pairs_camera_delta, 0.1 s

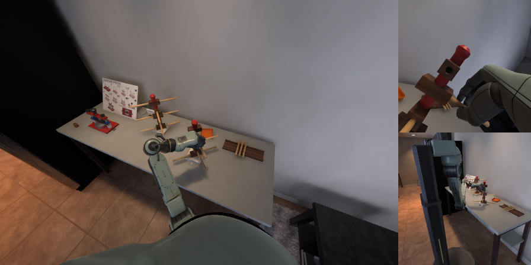R 1 65 742, 53 38 75, 76 -61 -22, 10, tips 17 38 149, 31 66 150, 9 66 150, -13 51 68. Base. Head 23 46. Camera 798, 0 -70 -72

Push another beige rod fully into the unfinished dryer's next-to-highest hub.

position x=+0 y=+0 z=+0 grip=+1 thumb thumb_x=+1 thumb_y=+0 thumb_z=+0 index index_x=+0 index_y=+0 index_z=-1 middle middle_x=+0 middle_y=+1 middle_z=+0 ring ring_x=+0 ring_y=-1 ring_z=+1 | base forward=+0 left=+0 turn_left=+0.0
